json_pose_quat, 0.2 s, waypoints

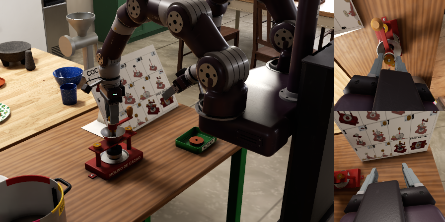R 508 -167 1047, 71 3 -70, 4 -100 0, 70. L 528 135 1053, 0 -1 -100, -90 43 0, 37. Base. Camera -499 1088 1786, 57 -69 -45, -77 -64 0
{"right": {"position": [0.508, -0.167, 1.047], "rotation": [0.010, -0.922, -0.017, -0.387], "gripper": 0.070}, "left": {"position": [0.528, 0.135, 1.053], "rotation": [0.001, 0.533, -0.846, 0.003], "gripper": 0.037}, "base": [0.000, 0.000, 0.000]}

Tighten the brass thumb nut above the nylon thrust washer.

{"right": {"position": [0.508, -0.168, 1.047]}, "left": {"position": [0.528, 0.135, 1.062], "rotation": [0.002, 0.548, -0.836, 0.003]}}
